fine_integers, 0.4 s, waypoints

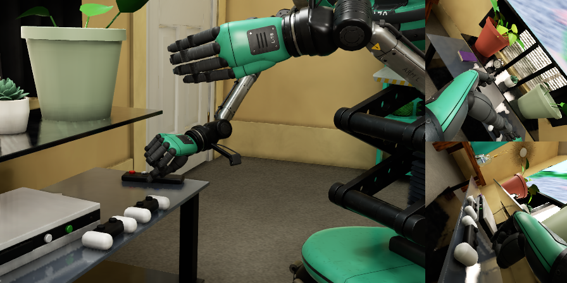R 549 -314 78, 71 -8 -70, 59 62 52, 0, tips 21 44 80, 17 48 124, 6 44 75, -10 40 66, -22 39 60. L 583 72 391, 9 -98 -19, -98 -12 16, 96, tips 15 12 123, 21 -106 124, 4 -106 125, -13 -107 122, -28 -104 102. Camera 925 833 413, -41 -89 -20, -91 41 3
54927,-31367,7840,10733,21226,3491,0,2145,4446,8003,1721,4767,12445,626,4377,7452,-1016,4008,6578,-2234,3894,5984,58322,7201,39090,14996,-11492,10663,9600,1505,1196,12310,2112,-10563,12425,398,-10616,12531,-1257,-10692,12153,-2812,-10438,10222

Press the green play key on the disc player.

64569,-22937,8194,15774,18175,4514,0,2159,4395,8068,1703,4762,12480,603,4370,7444,-1018,4008,6568,-2175,3850,6006,58324,7196,39087,14990,-11492,10671,9600,1505,1196,12310,2112,-10563,12425,398,-10616,12531,-1257,-10692,12153,-2812,-10438,10222
